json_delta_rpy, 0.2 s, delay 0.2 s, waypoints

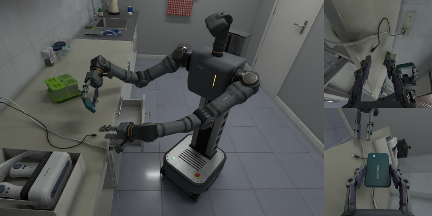R 681 -288 1002, 69 61 -40, 52 -2 85, 61. L 707 -136 914, 31 -86 -40, 30 -31 90, 36. Camera 1022 440 1537, -61 -51 -60, -67 74 6

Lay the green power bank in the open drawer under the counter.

{"right": {"position": {"x": -0.5, "y": 0.1, "z": 19.5}, "rotation": {"roll": 0.0, "pitch": -0.1, "yaw": 0.0}, "grip": 0.49}, "left": {"position": {"x": -0.2, "y": 0.0, "z": 19.5}, "rotation": {"roll": -0.3, "pitch": 0.3, "yaw": 0.2}, "grip": 0.33}}
